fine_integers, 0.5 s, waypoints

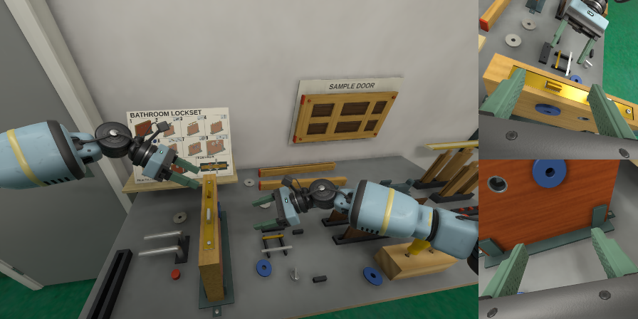R 494 -42 972, 1 88 -48, 100 2 7, 74. L 508 143 1114, 8 -81 -58, -96 -23 18, 74. Base. Head 2 35. Camera 140 3 1430, 82 3 -57, 3 -100 0
49429,-4182,97246,-15268,-16260,-9780,7430,50791,14264,111444,18762,-13486,7923,7361,0,0,0,341,6035

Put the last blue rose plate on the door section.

49422,-4169,97252,-15262,-16261,-9779,7430,50780,14267,111449,18767,-13485,7932,7361,-2244,2482,-2649,342,6022
